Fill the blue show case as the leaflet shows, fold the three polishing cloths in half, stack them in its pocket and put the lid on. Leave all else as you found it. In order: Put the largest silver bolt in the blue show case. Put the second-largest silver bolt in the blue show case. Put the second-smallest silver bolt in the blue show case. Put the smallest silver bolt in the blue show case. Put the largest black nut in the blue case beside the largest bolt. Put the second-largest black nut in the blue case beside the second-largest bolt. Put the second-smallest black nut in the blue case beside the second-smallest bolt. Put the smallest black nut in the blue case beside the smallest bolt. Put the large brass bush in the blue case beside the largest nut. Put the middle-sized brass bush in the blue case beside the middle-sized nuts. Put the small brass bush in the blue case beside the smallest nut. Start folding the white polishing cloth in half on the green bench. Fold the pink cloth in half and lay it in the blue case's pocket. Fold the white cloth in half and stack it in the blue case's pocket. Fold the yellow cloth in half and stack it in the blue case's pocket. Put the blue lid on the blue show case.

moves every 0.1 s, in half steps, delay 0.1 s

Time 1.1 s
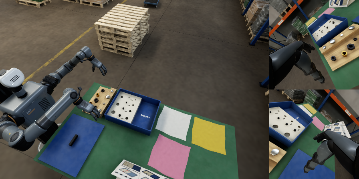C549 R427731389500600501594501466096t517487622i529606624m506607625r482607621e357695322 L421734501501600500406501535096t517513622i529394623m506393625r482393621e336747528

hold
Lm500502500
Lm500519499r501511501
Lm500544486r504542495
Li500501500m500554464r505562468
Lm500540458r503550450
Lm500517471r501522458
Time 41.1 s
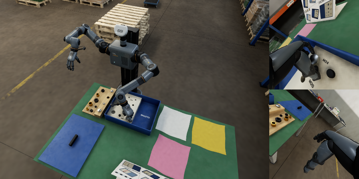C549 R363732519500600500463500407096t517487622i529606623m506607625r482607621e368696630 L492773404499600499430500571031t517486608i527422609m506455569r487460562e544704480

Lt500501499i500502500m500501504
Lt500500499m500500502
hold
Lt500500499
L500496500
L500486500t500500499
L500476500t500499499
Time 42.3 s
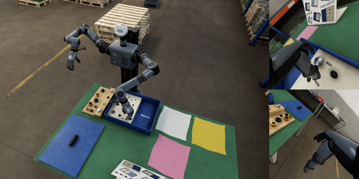C549 R363732519500600500463500407096t517487622i529606623m506607625r482607621e368696630 L491763404499600499430500571027t518484608i527424609m506456575r487460566e544701481

L446470516500512500500e474482498
L432486520500514498500e466492492
L424498520500516498500e460498490
L422502520500516500500e458500490
L422500522500516500500e458500492
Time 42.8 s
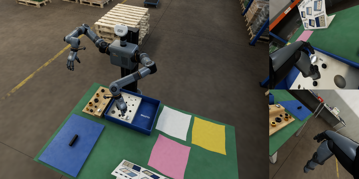C549 R363732519500600500463500407096t517487622i529606623m506607625r482607621e368696630 L476757409500600499439501579027t518484608i527424609m506456575r487460566e537698480

L422498522500516500500e456500494
L422500522500516502500e454502494
L422500522502516500500e454502496
L424500520500518500500e452504496
L424500520500516500500e454504500
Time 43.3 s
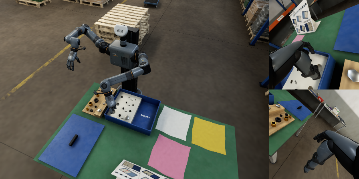C549 R363732519500600500463500407096t517487622i529606623m506607625r482607621e368696630 L454757415500600500451500587027t518484608i527424609m506456575r487460566e524698478

L428502520500514500500e454504502
L434504520500514500500
L446514516500512502500
L460524512500508502500
L474532508500504500500
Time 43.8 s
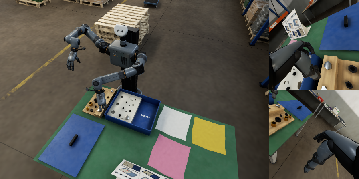C549 R363732519500600500463500407096t517487622i529606623m506607625r482607621e368696630 L435759420500600500464500593027t518484608i527424609m506456575r487460566e512700478

L486532504
L492528502
L496522502
L498514502
hold
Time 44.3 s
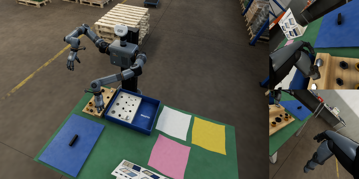C549 R363732519500600500463500407096t517487622i529606623m506607625r482607621e368696630 L431766421500600501465500594027t518484608i527424609m506456575r487460566e508704477

hold
hold
L500504500
L500510500
L500514502
L500516502
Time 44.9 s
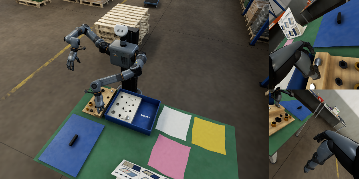C549 R363732519500600500463500407096t517487622i529606623m506607625r482607621e368696630 L431768421500600500465500594027t518484608i527424609m506456575r487460566e507705477

L500518500498500502500
L500518500e500502500
L502516500500500500500
L500512500
L500510500
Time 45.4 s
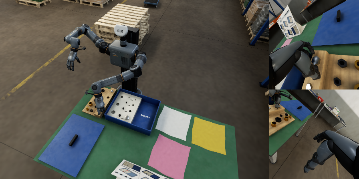C549 R363732519500600500463500407096t517487622i529606623m506607625r482607621e368696630 L431773422499600500465500594027t518484608i527424609m506456575r487460566e507707477

L500508500
hold
hold
hold
Lt500495500i500505500
L500500500
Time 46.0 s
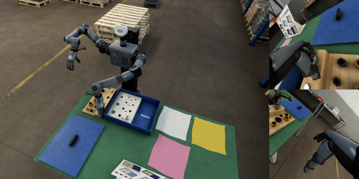C549 R363732519500600500463500407096t517487622i529606623m506607625r482607621e368696630 L431774422500600500465500594027t518483608i527424609m506456575r487460566e507708477

Li500505500
Lt500497500i500505500
Li500505500
Lt500498500i500505500
Lt500503500i500505500
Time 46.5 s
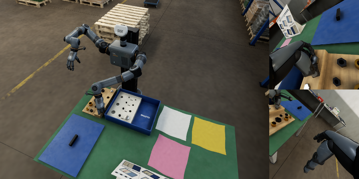C549 R363732519500600500463500407096t517487622i529606623m506607625r482607621e368696630 L431775422500600500465500594017t518478608i526433609m506456575r487460566e507708477

Lt500501500i500501500
Lt500496499i500503499m500500499r500500499
Lt501491498i500506497m500500497r500500497
Lt501490497i500508496
Lm500500497r500500497
Lt501490497i499510495m500500497r500500497
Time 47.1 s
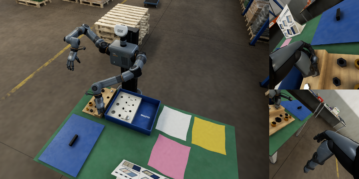C549 R363732519500600500463500407096t517487622i529606623m506607625r482607621e368696630 L431775422500600500465500594014t517476607i526435609m506456572r487460564e507708477

Lm500500497
Lt501491497m500500497r500500497
Li499511496m500500497
Lm500500497r500499497
L500498500
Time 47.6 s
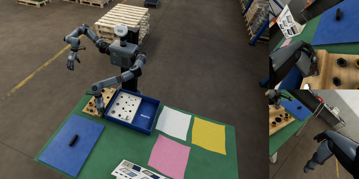C549 R363732519500600500463500407096t517487622i529606623m506607625r482607621e368696630 L431774422500600500465500594014t517475608i526435609m506456567r487460559e507708477

L500496500i499511495m500500497r500499498
L500492500
L500488500
L502484500
L502480500
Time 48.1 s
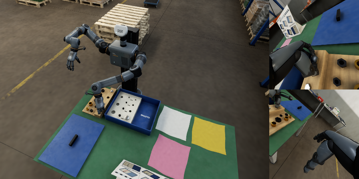C549 R363732519500600500463500407096t517487622i529606623m506607625r482607621e368696630 L431773421500600500465500594013t517475608i526435610m506456564r487458557e507707477

L500476500
L500474500
L500472502
L500470502
L500466500
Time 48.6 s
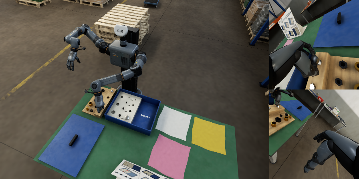C549 R363732519500600500463500407096t517487622i529606623m506607625r482607621e368696630 L431767422500600500465500594013t517475608i526435610m506456563r487458557e508705477

L502462500e502478506
L502454500
L504448500
L518450500500498500500
L540456500500496500500
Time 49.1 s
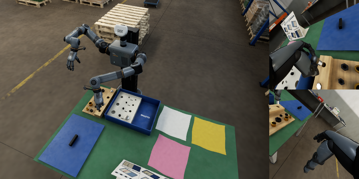C549 R363732519500600500463500407096t517487622i529606623m506607625r482607621e368696630 L431756422500600500466500594013t517475608i526435610m506456563r487458557e509700479

L562470500500494500500
L574484500500492500500e564482502
L580496500502492500500e566486504
L580500500502492500500e566490506
L580500500500490500500
